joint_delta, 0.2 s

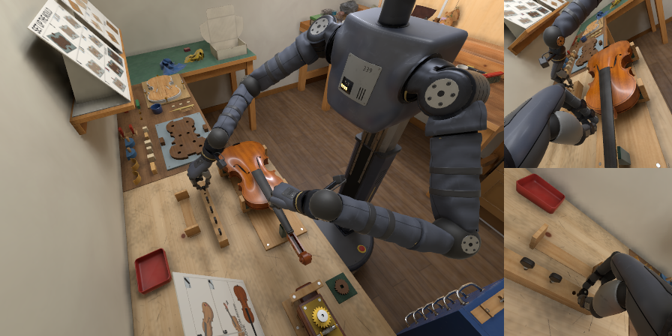R joints 50 30 -66 81 27 -64 59, 631 -158 890, -3 2 -100, 99 -11 -3, 2, tips 14 34 125, 16 59 126, 7 44 63, -10 42 56, -22 41 52. L joints 19 41 -28 114 77 -68 -34, 433 115 980, 0 -21 -98, -30 93 -20, 0, tips 15 -42 124, 24 -50 125, 6 -50 125, -10 -41 60, -22 -40 55. Torso joints 807. Base. Camera 679 466 1610, -27 -63 -73, -89 44 -6

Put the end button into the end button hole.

R492554545537586475500498t502513496i502487495m500501499r499502499l500501499 L500500499501498500502500t500498499i499502500m500502500r500500500l500500500 B500500500
